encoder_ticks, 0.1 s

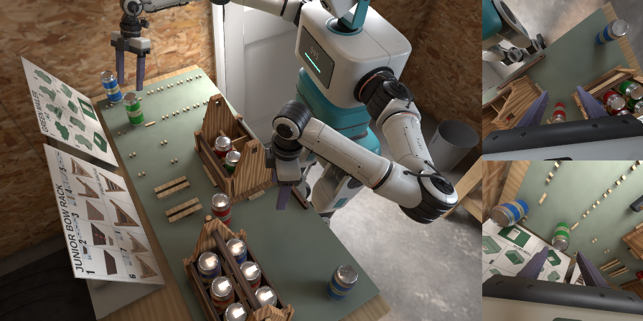R joints 104 31 -113 42 -56 71 143, 690 -289 197, 28 28 -92, -68 73 1, 73. L joints 104 70 -83 116 -77 105 -147, 380 321 231, 1 -1 -100, 26 97 -1, 73. Torso joints 388. Base. Camera 631 749 967, -20 -59 -78, -95 32 0
3235,2399,759,2524,1413,2852,3671,73,3226,2840,1103,3364,1175,3242,376,73,388,0,0,2048

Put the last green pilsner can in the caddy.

3210,2386,761,2498,1411,2821,3675,73,3198,2859,1090,3380,1145,3219,376,73,388,0,0,2048
